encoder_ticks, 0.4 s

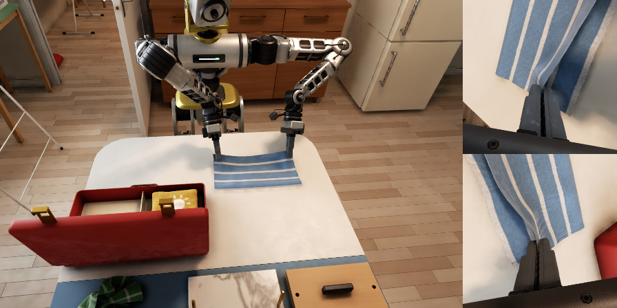R joints 112 -10 -131 128 47 -69 66, 337 18 42, 62 11 -78, 79 -9 61, 2. L joints 90 94 -121 144 30 -48 -16, 343 287 48, 59 -12 -80, -81 -8 -59, 2. Torso joints 348. Base. Camera 1170 -54 841, -72 10 -68, 11 99 3
3328,1937,562,3503,2583,1259,2802,2,3070,3117,668,3685,2394,1498,1862,2,348,0,0,2048

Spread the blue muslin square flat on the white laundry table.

3316,1946,564,3501,2585,1264,2792,0,3056,3126,652,3683,2362,1511,1870,0,348,0,0,2048
